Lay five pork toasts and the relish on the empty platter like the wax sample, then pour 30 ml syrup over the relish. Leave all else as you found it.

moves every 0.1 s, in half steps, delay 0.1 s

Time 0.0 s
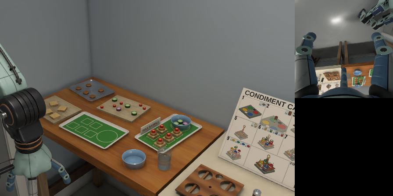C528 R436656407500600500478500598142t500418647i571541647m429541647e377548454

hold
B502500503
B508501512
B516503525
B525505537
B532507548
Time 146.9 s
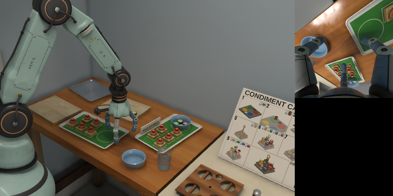C528 R481695530499600500518500598106t500438647i552530647m448530647e432564511

R558508418498516498500i501501500m499501500
R544512437498512498500
R530514459500508498500
R514510480
hold
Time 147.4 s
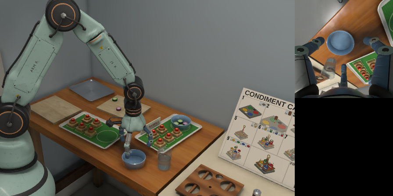C528 R492697514500600501529500596108t500438646i554531646m446531646e439566507

R500500500
hold
R500502500
R502514500
R502528498
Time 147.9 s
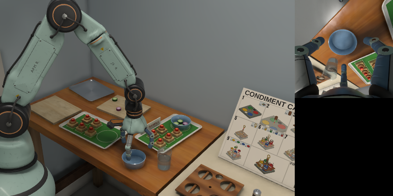C528 R493698513500600500530500596108t500438646i554531646m446531646e439567506

R504540496
R504546496
R502540498
R500528500
hold
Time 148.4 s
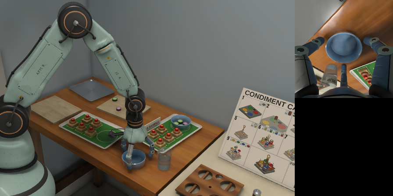C528 R493708512500600500529500596108t500438646i554531646m446531646e446572508

R500502500
R500500500
hold
Rt500506500i495497500m505497500
hold
Ri495497500m505497500
Ri495497500m505497500
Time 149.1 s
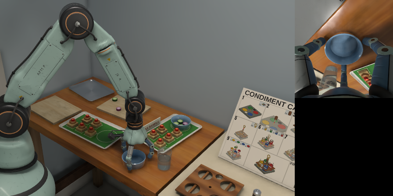C528 R493709513500600500529500596100t500443646i550529646m449529646e447573508

Ri495497500m505497500
Rt500501500i495497500m505497500
Rt500503500i500499500m505497500
Rt500504500i501500500m504497500
Rt500499500m504497500
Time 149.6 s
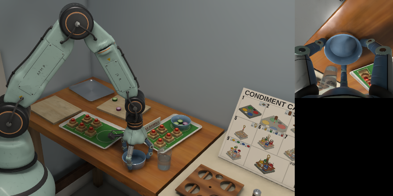C528 R493709513500600500529500596090t500445646i545526646m456525646e447573508

Rt500500501i499500500m501500500
Rt500506500i492495500m507496500
Rt500512499i485491499m513492498
R500498500t500516498i481489497m518489496
R500488500
R498472502t500514499
R491458511
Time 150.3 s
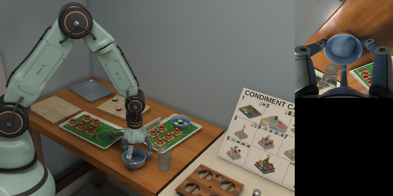C528 R493708513500600500530500596084t500448646i544526646m460523646e447572508

R482450524
R468454544
R456462563
R449476574
R448486576
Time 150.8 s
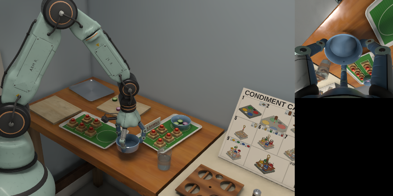C528 R485696524501600500530500596084t500447646i544526646m460523646e435565509

R446494578500500502500
R446498578
R448502578
R450504576
R453506567
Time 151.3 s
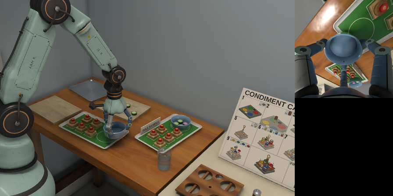C528 R471695545500600499530500596084t500447646i544526646m460523646e427563515

R462508556
R472512541
R483514526
R493508513m517491497
hold
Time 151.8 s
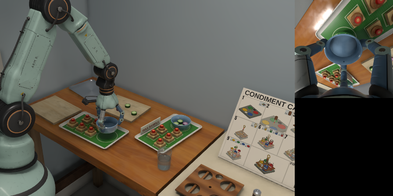C528 R463698556500600500529500596084t500447646i544526646m460523646e425565521

hold
hold
R500514498
R500528498
R502538500
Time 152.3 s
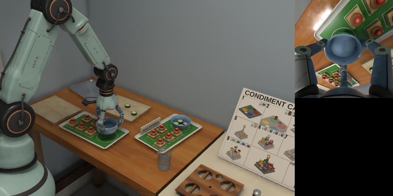C528 R463700556500600500529500596084t500448646i544526646m460524646e426566522

R502542500
R500534500
R500522500
R500510500
hold
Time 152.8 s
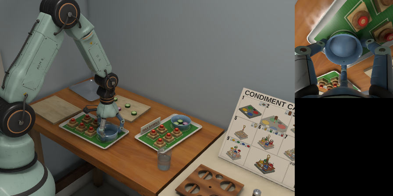C528 R463709556500600500529500596084t500448646i544526646m460524646e431570527

hold
R500504500t500507500i491494499m509495499
Rt500499500i500500501m500500501
Rt500498500i502501500m498501500
Rt500496500i503502500m497502500
Rt500493500i506504500m490506500
Rt500495500i505503500
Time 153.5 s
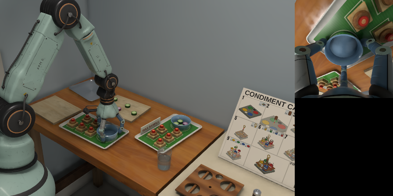C528 R463709556500600500529500596091t500444646i547527646m457525647e431571527

Rt500498500m493503500
Ri501500500
R500490500t500501500
R500476500
R505460510500498500500
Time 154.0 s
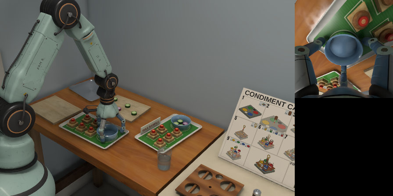C528 R463708556500600500529500596102t500441646i551530647m449529647e431570527

R514444523500494500500
R529446543500488500500
R543462568500480500500
R551480583498476500500
R555492587500472500500
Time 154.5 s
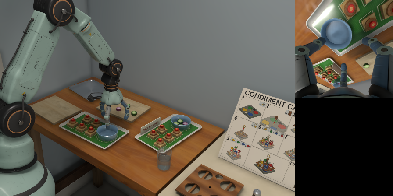C528 R469696565500600500521500598102t500441646i551529647m449529647e428568525

R556498589500472500500
R555500587500472500500
R553504583502474500500
R551508581502478500500
R541510566502484498500
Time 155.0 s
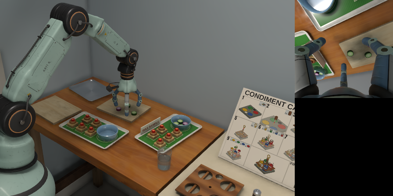C528 R484695589499600499495501600102t500441646i551529647m449529647e437581537

R529514545502490498500
R517512524
R507506509
hold
hold
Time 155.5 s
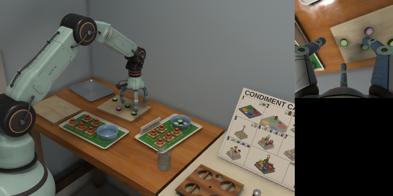C528 R490698600500600500487500599102t500441646i551529647m449529647e442590544

R500504500t500506500i495497500m505498500
R500508500t500512500i490494500m510494500
R500510500i490494500m510494500
R500510500t500507500i490494500m510494500
R500508500t500505500i490494500m510494500
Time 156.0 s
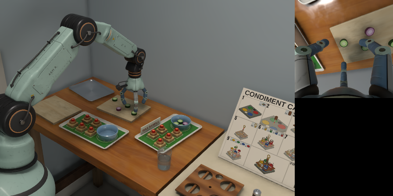C528 R490699600500600500487500599083t500451647i543525647m457525647e442591544

R500508500t500511500i490494500m511494500
R500508500t500511500i489494500m511494500
R500508500t500512500i489494500m511494500
R502508500t500511500i495497500m505497500
R502508500t500505500i495497500m505497500
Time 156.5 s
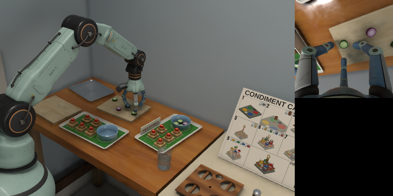C528 R490702600500600500487500599048t500467647i527515647m473515647e443592545

R500508500t500505500
R500508500500498500500t500503499i494497498m506497498
R500510500t500501500i499499500m501500500
R500510500t500501500
R500514500i502501501
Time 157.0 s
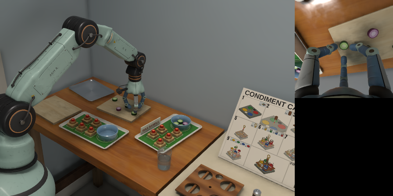C528 R491704600500600500486500599036t500473646i522513646m478513646e443593545

R500516500
R500518500
R500516500
R500512500
R500508500
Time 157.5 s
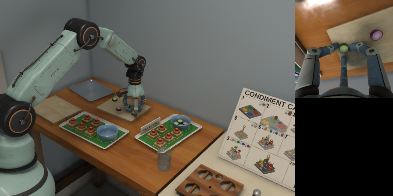C528 R491708600500600500486500599038t500473646i523513647m477514647e444595546

hold
R500502500
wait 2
Rt500504500i495498500m505497500
hold
Rt500505500i495497500
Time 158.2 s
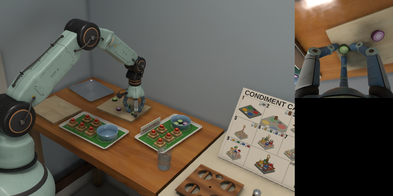C528 R491709600500600500486500599034t500476646i522513647m479513647e444596547

Rt500504500i495497500m505497500
Rt500502500i495497500m505497500
Rt500499500i500499500m505497500
Rm505497500
Rt500504499i495497498m503498498
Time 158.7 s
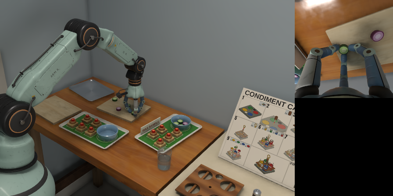C528 R491709600500600500486500599026t500477647i519511647m485509647e444596547

Rt500508497i490494496m506497496
Rt500511496i486492494m509495494
R500494500m510494495
R500480500
R495464490504500500500
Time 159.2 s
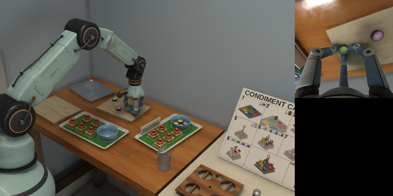C528 R491708600500600500486500599022t500480646i517511647m486508646e444596547

R483452474508500501500
R469452453514500503500i489492494m510495495
R455464434519500504500
R446478423521498504500
R445488419523498504500
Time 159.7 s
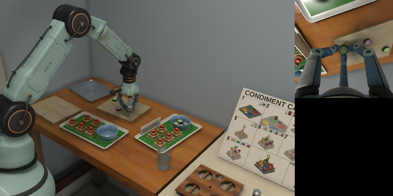C528 R481697587498599514486486598022t500480646i517510647m486508646e436577532

R443496419523500504500
R443500419523500504500
R446504423521498504500
R450508427517498504500
R460512442512498503500
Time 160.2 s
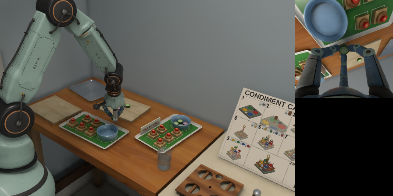C528 R468697568496595532486468594022t500480646i517510647m486508646e430567520

R472514461508498503500
R484512480
R493508491
R500502498500500500500
hold
